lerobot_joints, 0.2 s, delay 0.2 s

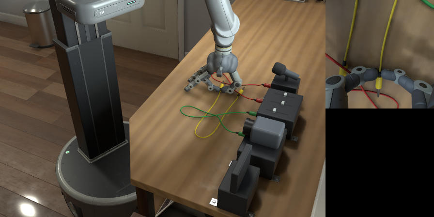R joints -19 58 15 108 -46 23 -155, 476 261 3, 0 0 -100, -83 -56 0, 4, tips 0 -15 158, 30 125 157, 0 12 160, -30 125 157. Torso joints 878. Base. Camera 1282 -641 856, -63 48 -61, 63 77 -4
{"j1.pos": -18.9, "j2.pos": 57.6, "j3.pos": 15.3, "j4.pos": 107.6, "j5.pos": -45.9, "j6.pos": 23.4, "j7.pos": -154.6, "grip.pos": 3, "thumb_x.pos": 0.0, "thumb_y.pos": -15.5, "thumb_z.pos": 157.6, "index_x.pos": 30.3, "index_y.pos": 124.5, "index_z.pos": 156.9, "middle_x.pos": 0.0, "middle_y.pos": 12.2, "middle_z.pos": 159.9, "ring_x.pos": -30.3, "ring_y.pos": 124.8, "ring_z.pos": 156.6, "t1.pos": 877.6, "forward.pos": 0.0, "left.pos": 0.0, "turn_left.pos": 0.0}

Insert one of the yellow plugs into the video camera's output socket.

{"j1.pos": -19.0, "j2.pos": 57.8, "j3.pos": 15.2, "j4.pos": 107.5, "j5.pos": -45.9, "j6.pos": 23.4, "j7.pos": -154.6, "grip.pos": 0, "thumb_x.pos": 0.0, "thumb_y.pos": -9.7, "thumb_z.pos": 154.3, "index_x.pos": 30.3, "index_y.pos": 113.9, "index_z.pos": 165.4, "middle_x.pos": 0.0, "middle_y.pos": 2.5, "middle_z.pos": 154.6, "ring_x.pos": -30.3, "ring_y.pos": 113.4, "ring_z.pos": 165.5, "t1.pos": 877.4, "forward.pos": -0.1, "left.pos": 0.0, "turn_left.pos": 0.0}
